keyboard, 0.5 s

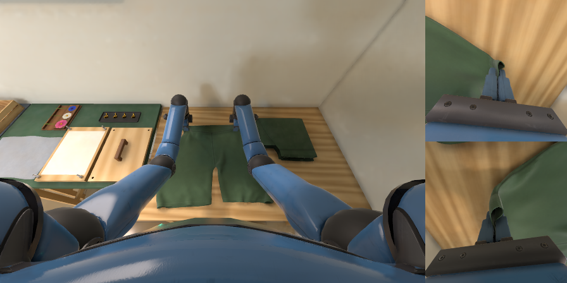R 138 716 552, 0 100 8, -1 8 -100, 8. L -157 715 553, 0 100 9, 1 -9 100, 6. Base. Head 0 57. Camera 1582, 0 84 54, 100 0 0

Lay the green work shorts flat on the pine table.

R> a1 f9 w2 k2 q1 x1 L> f9 w1 k2 x3
